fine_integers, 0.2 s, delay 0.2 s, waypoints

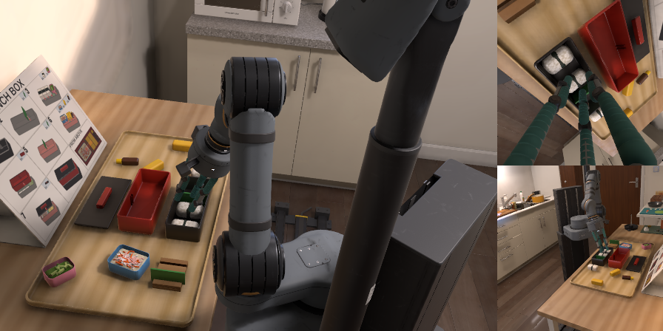R 452 -27 890, 35 10 -93, 66 68 32, 34. Base. Camera -215 601 1672, 50 -63 -59, -75 -66 7
45185,-2716,88953,11064,26062,3378,3392,0,0,0

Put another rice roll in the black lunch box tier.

44638,-2397,89153,8855,26687,-401,3392,0,5,2
